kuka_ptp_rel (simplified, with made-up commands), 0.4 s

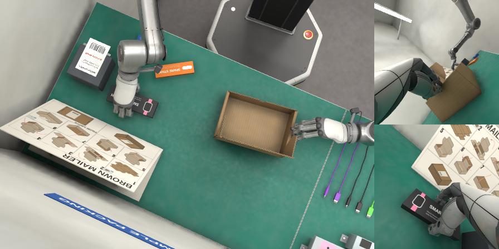R joints 10 42 -25 99 22 -57 34, 601 -384 18, 0 0 -100, 100 -1 0, 56, tips 12 13 134, 25 86 135, 7 85 135, -11 84 131. L joints 3 36 -13 98 124 -54 -102, 519 163 81, 40 -71 -58, -2 63 -78, 0, tips 18 -48 133, 25 -62 137, 7 -57 135, -11 -52 132. Torso joints 826. Base. Camera 788 -110 1414, -13 -5 -99, -34 94 0

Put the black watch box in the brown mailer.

R: PTP_REL {A1 0.15, A2 0.46, A3 0.26, A4 1.07, A5 0.42, A6 -1.02, A7 0.18}
R: GRIP(38.5)
R: SET_thumb({thumb_x 0.9, thumb_y 14.7, thumb_z -1.9})
R: SET_index({index_x -1.0, index_y -9.0, index_z -1.0})
R: SET_middle({middle_x 0.0, middle_y -3.8, middle_z -0.9})
R: SET_ring({ring_x 0.0, ring_y 1.6, ring_z 0.1})
